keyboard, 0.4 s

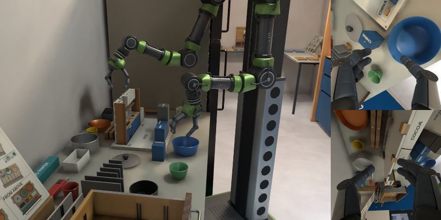R -247 367 1473, 5 95 -30, 99 -2 11, 49, tips 0 -34 145, 12 33 146, -12 33 147. L 69 518 1217, -43 90 -11, 83 44 33, 65, tips 0 42 145, 12 -40 146, -12 -41 147. Base. Camera 640, 0 32 95, 100 0 0

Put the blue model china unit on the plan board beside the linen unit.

L> a47 f5 s10 i12 q25 l6
